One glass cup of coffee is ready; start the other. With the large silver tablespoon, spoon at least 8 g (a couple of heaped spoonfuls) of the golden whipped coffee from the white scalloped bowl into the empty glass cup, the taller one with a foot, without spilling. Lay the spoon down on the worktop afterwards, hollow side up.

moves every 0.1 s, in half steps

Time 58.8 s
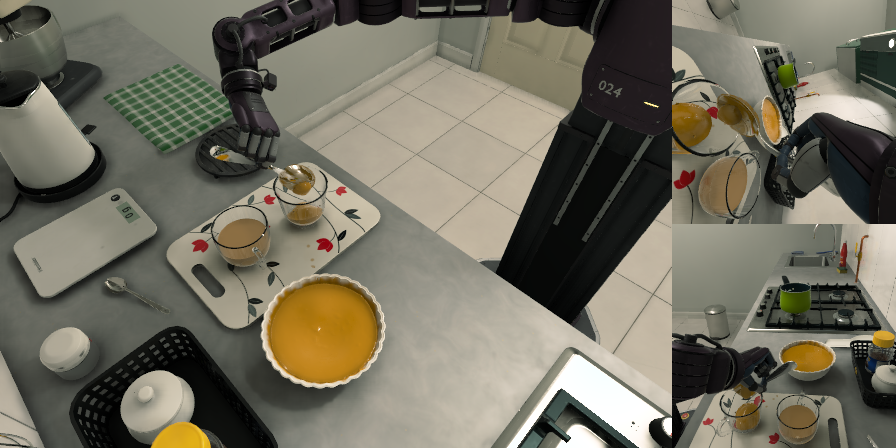C550 R466617376475584451568480430000t516534590i516542591m506538553r491536547l482535542e517576442

hold
hold
hold
hold
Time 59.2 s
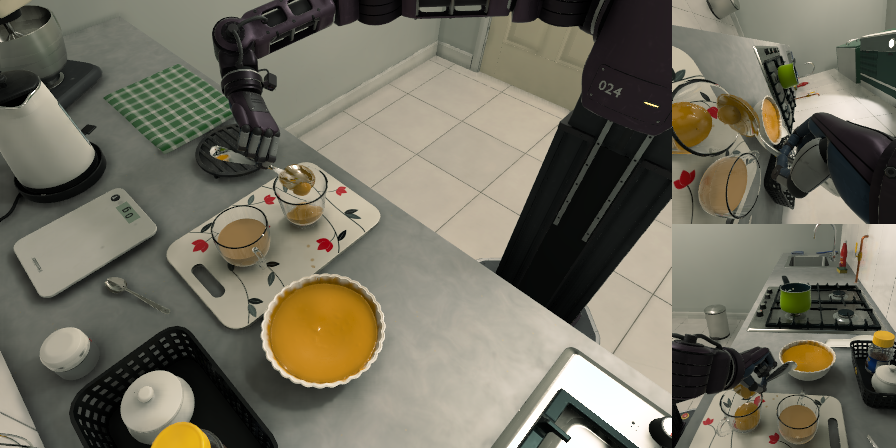C550 R466617376475584451568480430000t516534590i516542591m506538553r491536547l482535542e517576442

hold
hold
hold
hold
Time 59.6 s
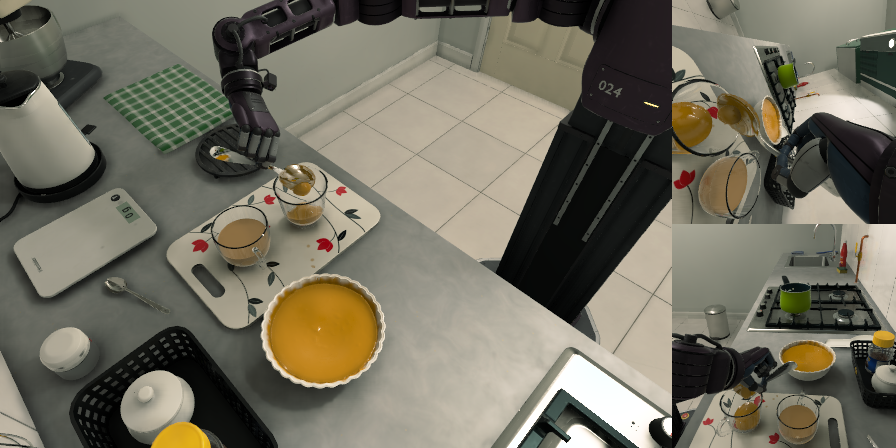C550 R466617376475584451568480430000t516534590i516542591m506538553r491536547l482535542e517576442

hold
hold
hold
hold
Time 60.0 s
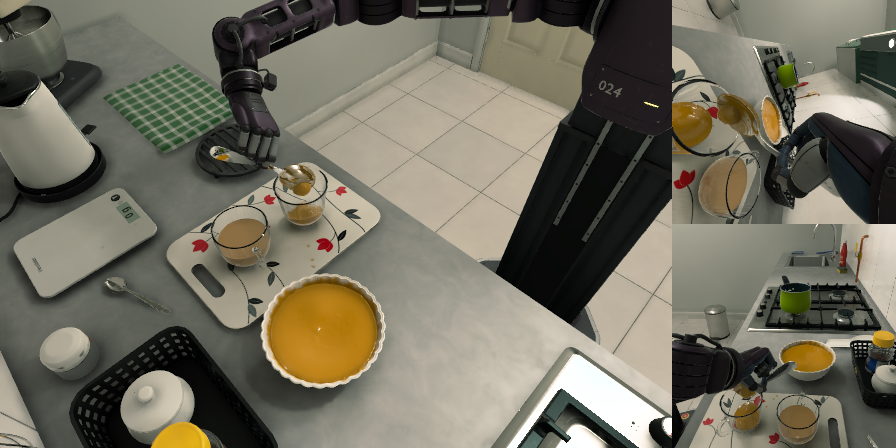C550 R466617376475584451568480430000t516534590i516542591m506538553r491536547l482535542e517576442

hold
hold
hold
hold
